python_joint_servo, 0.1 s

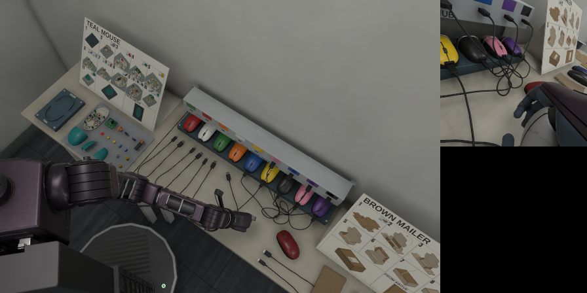R joints 19 4 118 101 4 -62 -11, 50 -549 63, 27 -10 -96, -35 -94 0, 14, tips 14 21 91, 14 58 92, 6 37 62, -8 34 55, -18 33 50. Torso joints 798. Base. Camera -248 -398 1293, 43 -9 -90, -16 -99 2
arm.servo_j([0.327, 0.064, 2.064, 1.771, 0.078, -1.077, -0.184])
arm.gripper.move(0.014)
arm.move_thumb(0.014, 0.021, 0.091)
arm.move_index(0.014, 0.058, 0.092)
arm.move_middle(0.006, 0.037, 0.062)
arm.move_ring(-0.008, 0.034, 0.055)
arm.move_little(-0.018, 0.033, 0.050)
torso.move(0.798)
base.move(0.000, 0.000, 0.000)

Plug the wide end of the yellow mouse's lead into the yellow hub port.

arm.servo_j([0.332, 0.054, 2.062, 1.786, 0.077, -1.077, -0.185])
arm.move_thumb(0.014, 0.020, 0.091)
arm.move_index(0.013, 0.059, 0.092)
arm.move_little(-0.018, 0.033, 0.049)
base.move(0.009, 0.010, 0.000)
